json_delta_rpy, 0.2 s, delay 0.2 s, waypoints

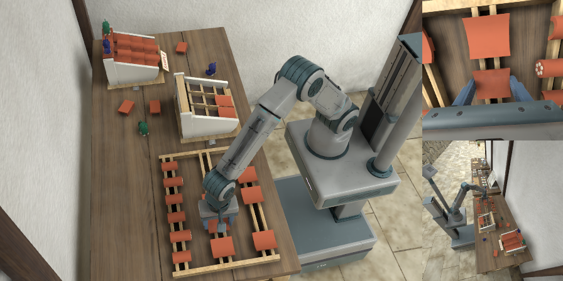R 534 245 30, -1 1 -100, 100 -6 -1, 65. Base. Camera 690 795 1169, -14 -60 -79, -97 23 1

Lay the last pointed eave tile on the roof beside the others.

{"arm": {"position": {"x": -4.6, "y": -13.7, "z": 23.0}, "rotation": {"roll": 0.0, "pitch": -0.5, "yaw": 0.5}, "grip": 0.49}, "base": {"forward": 0.1, "left": 0.0, "turn_left": 0.0}}
